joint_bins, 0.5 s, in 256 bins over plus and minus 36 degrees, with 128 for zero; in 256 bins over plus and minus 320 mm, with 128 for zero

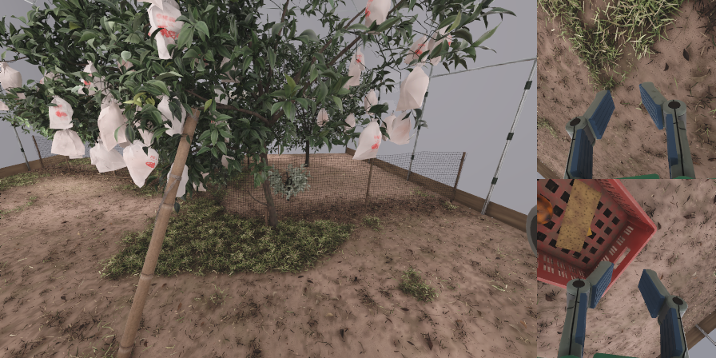R joints 103 20 -15 118 -7 44 109, 363 -508 401, 39 -26 -88, 74 -48 47, 30. L joints 30 89 84 120 7 53 41, 229 581 371, 30 36 -88, -56 -69 -47, 30. Torso joints 23. Base. Head 0 18. Camera 134 1 1071, 95 0 -31, 0 -100 0

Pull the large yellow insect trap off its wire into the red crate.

done
